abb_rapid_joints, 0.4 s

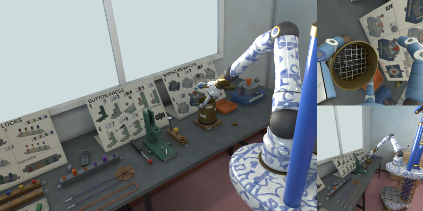R joints 59 37 41 114 -56 -2 80, 613 -167 162, 69 7 -72, 43 -83 34, 117, tips 0 -65 147, 58 34 147, -58 34 147. Torso joints 531. Base. Camera -285 768 828, 72 -50 -47, -61 -78 -11
MoveAbsJ [58.6,37.4,41.0,113.8,-56.1,-2.1,79.8], vmax, fine, tool0;
g_MoveTo 117.1;
Set_thumb [0.0,-65.0,146.8];
Set_index [58.4,33.6,146.5];
Set_middle [-58.3,33.6,146.7];
Set_torso [531.3];
Set_base [0.0,0.0,0.0];

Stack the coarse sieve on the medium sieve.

MoveAbsJ [59.2,37.4,41.8,113.8,-56.2,-1.5,79.8], vmax, fine, tool0;
g_MoveTo 16.1;
Set_thumb [0.0,-26.1,142.7];
Set_index [8.6,4.7,136.8];
Set_middle [-9.5,2.8,136.1];
